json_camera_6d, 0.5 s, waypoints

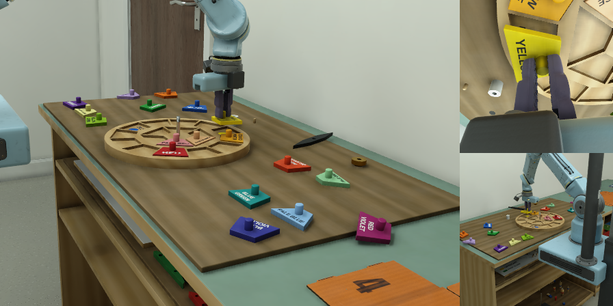R -11 -93 1226, -4 95 31, -77 17 -61, 11. Base. Camera 1126, 4 -95 -31
{"arm": {"position": [-0.011, -0.093, 1.226], "rotation": [0.635, 0.267, -0.725, -0.772, 0.171, -0.613], "gripper": 0.011}, "base": [0.000, 0.000, 0.000]}

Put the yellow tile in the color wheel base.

{"arm": {"position": [-0.011, -0.070, 1.234], "rotation": [0.636, 0.267, -0.724, -0.771, 0.171, -0.614], "gripper": 0.000}, "base": [0.000, 0.000, 0.000]}
